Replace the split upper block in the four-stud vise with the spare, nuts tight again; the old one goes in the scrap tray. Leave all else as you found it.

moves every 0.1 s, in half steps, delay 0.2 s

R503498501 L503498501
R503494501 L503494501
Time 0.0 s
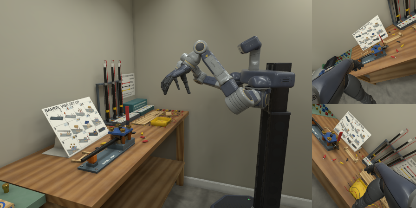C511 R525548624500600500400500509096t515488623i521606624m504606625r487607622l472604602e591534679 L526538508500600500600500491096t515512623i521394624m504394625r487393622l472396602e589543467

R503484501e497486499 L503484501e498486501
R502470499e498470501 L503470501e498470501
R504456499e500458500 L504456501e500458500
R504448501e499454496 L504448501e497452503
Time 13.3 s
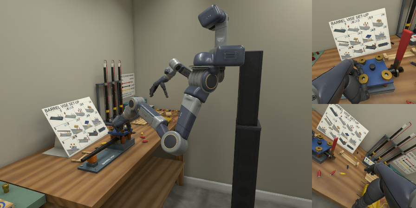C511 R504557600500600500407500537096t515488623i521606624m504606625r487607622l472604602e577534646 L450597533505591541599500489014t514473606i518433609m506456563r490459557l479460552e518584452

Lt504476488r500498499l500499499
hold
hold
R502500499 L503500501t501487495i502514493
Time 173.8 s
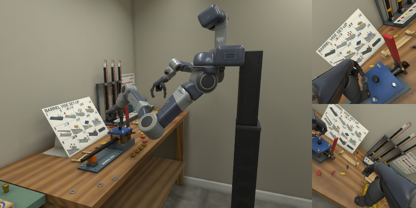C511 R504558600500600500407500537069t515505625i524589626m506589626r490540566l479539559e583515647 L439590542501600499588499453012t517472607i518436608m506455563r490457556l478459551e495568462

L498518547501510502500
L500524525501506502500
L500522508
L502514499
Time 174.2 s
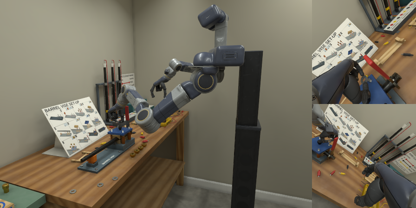C511 R504558600500600500407500537069t515505625i524589626m506589626r490540566l479539559e583515647 L439592555500600499584499445012t517472607i518436608m506455563r490457556l478459551e490565472

hold
hold
L501500497
hold
hold
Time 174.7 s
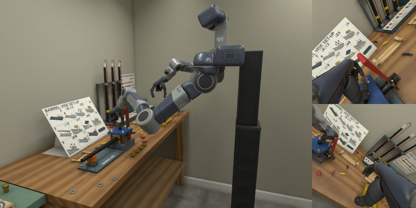C511 R504557600500600500407500537069t515505625i524589626m506589626r490540566l479539559e583515647 L439595556500600500583500444012t517472607i518436608m506455563r490457556l478459551e491566472

L501498496
hold
hold
L502500499
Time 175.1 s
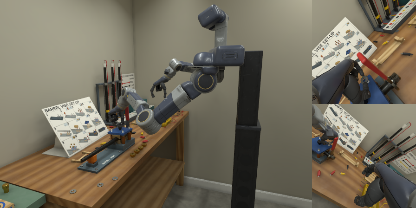C511 R504558600500600500407500537069t515505625i524589626m506589626r490540566l479539559e583515647 L439595556500600500583500444012t517472607i518436608m506455563r490457556l478459551e492566472

hold
L502502499
L502504499
L504504501
L504504499
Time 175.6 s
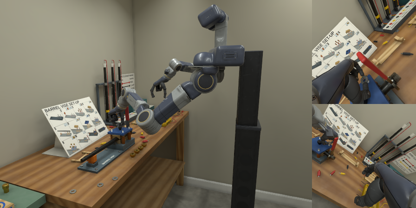C511 R504558600500600500407500537069t515505625i524589626m506589626r490540566l479539559e583515647 L439596556500600500583500444012t517472607i518436608m506455563r490457556l478459551e492566472

L502504499
L501504497
L501506497
L501506497
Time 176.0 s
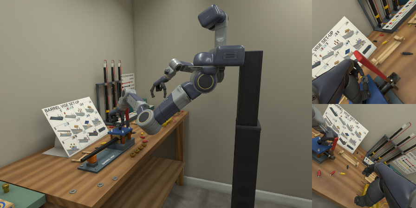C511 R504558600500600500407500537069t515505625i524589626m506589626r490540566l479539559e583515647 L439597556500600500583500444012t517472607i518436608m506455563r490457556l478459551e492567472

L501506497
L501506497
L502506499
L502506499
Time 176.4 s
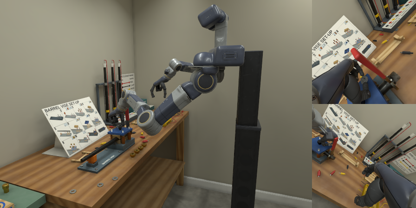C511 R504558600500600500407500537069t515505625i524589626m506589626r490540566l479539559e583515647 L439598556500600500583500444012t517472607i518436608m506455563r490457556l478459551e493567472

L502504499
L501502497
hold
hold
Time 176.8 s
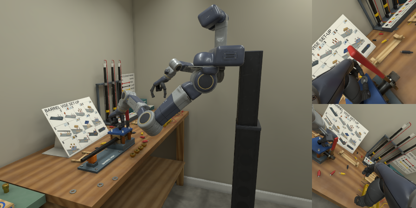C511 R504558600500600500407500537069t515505625i524589626m506589626r490540566l479539559e583515647 L439600556500600500583500444012t517472607i518436608m506455563r490457556l478459551e493568472

hold
hold
hold
L504496499
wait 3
Lt500498499i501503499
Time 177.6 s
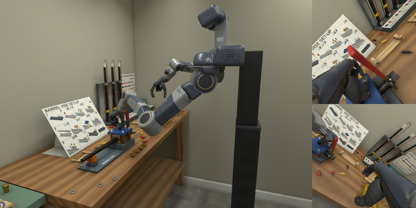C511 R504558600500600500407500537069t515505625i524589626m506589626r490540566l479539559e583515647 L439600556500600500583500444012t517472607i518436608m506455563r490457556l478459551e493568472

Lt499500500i500501500
L501500497t500502500i500498500
Lt500503500i500497500
Lt500505500i499494500m500500501r500501501l500500501
Lt500506500i499492500m500501505r500502504l500501503
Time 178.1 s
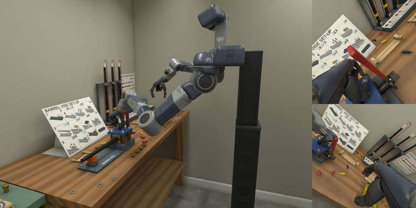C511 R504558600500600500407500537069t515505625i524589626m506589626r490540566l479539559e583515647 L439600556500600500583500444013t517473607i518435608m506455563r490457556l478459551e493568472

Lt499504499i499494499m500500506r500501503
Lm500500506r500501506l501502505
Lm500500505l500500503
Lm500501505l500500503
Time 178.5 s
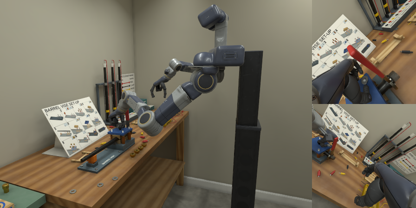C511 R504558600500600500407500537069t515505625i524589626m506589626r490540566l479539559e583515647 L439600556500600500583500444023t517479607i517427608m506455568r490458559l478460554e493568472

Lr500500502l500500502
Lr500500502
L502496499r500500502l501500501
L502492499l501500501
L501490497r500501501
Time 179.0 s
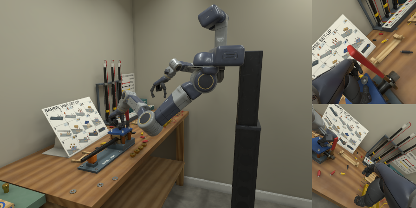C511 R504558600500600500407500537069t515505625i524589626m506589626r490540566l479539559e583515647 L439600556500600500583500444023t516479606i517427607m506456574r490459564l478460558e493568472

L501488497r500501501l500501501
L501472491
L505448482500498500500
L512448452500492500500e497492471
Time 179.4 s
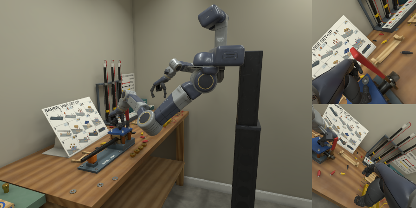C511 R504558600500600500407500537069t515505625i524589626m506589626r490540566l479539559e583515647 L439598556500600500583500444023t516479606i517427607m506456574r490460566l479461559e493567472

L521474412500482500500e518514444
L527496385500476500500e541532431
L529506378499476498500e554540433
L525510379499474498500e561540441
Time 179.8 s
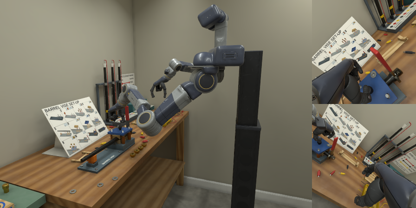C511 R504558600500600500407500537069t515505625i524589626m506589626r490540566l479539559e583515647 L440590549499600500586500448023t516479606i517427607m506456574r490460566l478461559e493568465

L524518381499468498500e568540449
L522524382499462498500e573540460
L520532383497456499500e577540472
L516536384497452499500e579538484
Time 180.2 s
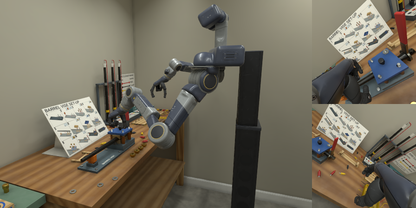C511 R504557600500600500407500537069t515505625i524589626m506589626r490540566l479539559e583515647 L446591519500600501595501470023t516479606i517427607m506456574r490460566l478461559e507577451

L516538384497452499500e580536494
L516538384498452501500e578532503
L516538384500452500500e572528509
L516536384500452500500
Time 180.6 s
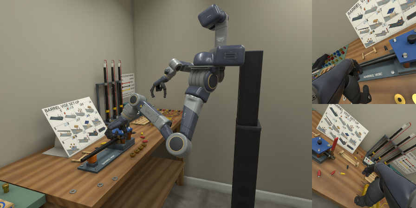C511 R504557600500600500407500537069t515505625i524589626m506589626r490540566l479539559e583515647 L449599494500600500600500504023t516479606i517427607m506456574r490460566l478461559e525585447

L515536386497452499500
L514538399497456499500
L513542414497460499500
L509546441498468501500
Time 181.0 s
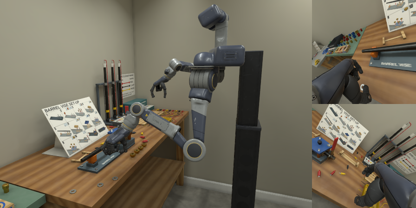C511 R504557600500600500407500537069t515505625i524589626m506589626r490540566l479539559e583515647 L451607469500600501592500539023t516479606i517427607m506456574r490460566l478461559e540591450

L506550471500480500500e521506519
L503546489500490500500e515504514
L503532495498494501500
L503518501
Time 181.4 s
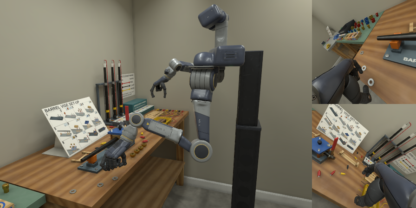C511 R504557600500600500407500537069t515505625i524589626m506589626r490540566l479539559e583515647 L453617456500600501580500560023t516479606i517427607m506456574r490460566l478461559e546593455

L502508499
L502502499
hold
hold
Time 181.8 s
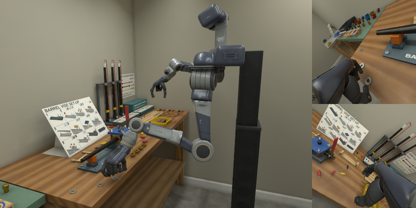C511 R504558600500600500407500537069t515505625i524589626m506589626r490540566l479539559e583515647 L453622455500600500579500562023t516479606i517427607m506456574r490460566l478461559e548594458

L503502501
L501506502
L501508502
L503510501
L504510499
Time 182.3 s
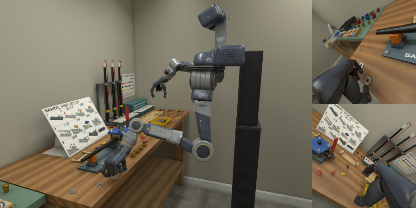C511 R504557600500600500407500537069t515505625i524589626m506589626r490540566l479539559e583515647 L453622456500600500579500562023t516479606i517427607m506456574r490460566l478461559e548594458

L501510497
L502508499
L502508499
L502508499
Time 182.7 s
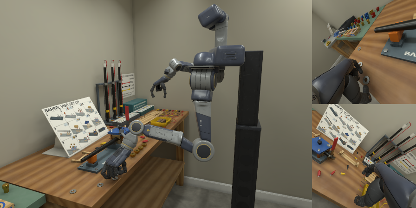C511 R504557600500600500407500537069t515505625i524589626m506589626r490540566l479539559e583515647 L453625456500600500579500562023t516479606i517427607m506456574r490460566l478461559e549595459

L502506499
L502504499
L502504499
hold
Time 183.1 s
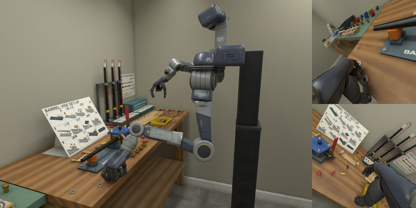C511 R504557600500600500407500537069t515505625i524589626m506589626r490540566l479539559e583515647 L453626456500600500579500562023t516479606i517427607m506456574r490460566l478461559e550595460

L501502497
L501502497
hold
Li500500501
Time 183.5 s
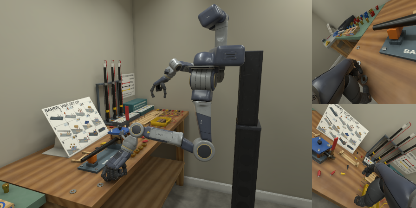C511 R504557600500600500407500537069t515505625i524589626m506589626r490540566l479539559e583515647 L453627456500600500579500562023t516479606i517427607m506456574r490460566l478461559e550595461

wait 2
Lt501495500i501505501
hold
Li500505500
Lt500498500i500505500
Li500505500
